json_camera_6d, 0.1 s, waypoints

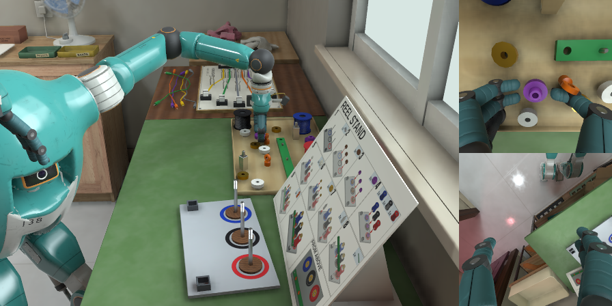R -348 31 710, 2 89 46, 54 -39 74, 126, tips 0 -75 146, 12 74 147, -12 74 147. L 95 -50 1449, 2 89 46, -3 46 -89, 43, tips 0 30 130, 12 -30 131, -12 -30 131. Base. Camera 628, -2 -89 -46
{"right": {"position": [-0.348, 0.031, 0.710], "rotation": [-0.842, -0.234, 0.486, 0.540, -0.393, 0.744], "gripper": 0.126, "thumb": [0.000, -0.075, 0.146], "index": [0.012, 0.074, 0.147], "middle": [-0.012, 0.074, 0.147]}, "left": {"position": [0.095, -0.050, 1.449], "rotation": [0.999, -0.005, -0.034, -0.028, 0.458, -0.889], "gripper": 0.043, "thumb": [0.000, 0.030, 0.130], "index": [0.012, -0.030, 0.131], "middle": [-0.012, -0.030, 0.131]}, "base": [0.000, 0.000, 0.000]}

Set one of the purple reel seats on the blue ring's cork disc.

{"right": {"position": [-0.348, 0.031, 0.710], "rotation": [-0.842, -0.234, 0.486, 0.540, -0.393, 0.744], "gripper": 0.126, "thumb": [0.000, -0.075, 0.146], "index": [0.012, 0.074, 0.147], "middle": [-0.012, 0.074, 0.147]}, "left": {"position": [0.095, -0.050, 1.449], "rotation": [0.999, -0.004, -0.033, -0.028, 0.458, -0.888], "gripper": 0.030, "thumb": [0.000, 0.022, 0.130], "index": [0.012, -0.022, 0.131], "middle": [-0.012, -0.022, 0.131]}, "base": [-0.001, 0.000, 0.000]}
